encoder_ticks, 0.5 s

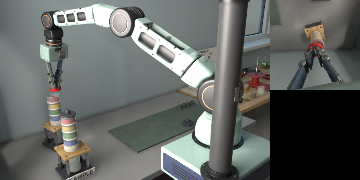R joints -20 54 0 42 -2 74 6, 702 238 1070, 17 4 -98, -25 97 -1, 15. Torso joints 388. Base. Camera -412 620 1436, 76 -55 -34, -60 -80 -3
1820,2660,2048,2527,2031,2889,2117,15,388,0,0,2048

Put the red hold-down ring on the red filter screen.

1812,2698,2048,2480,2031,2892,2124,15,388,0,0,2048
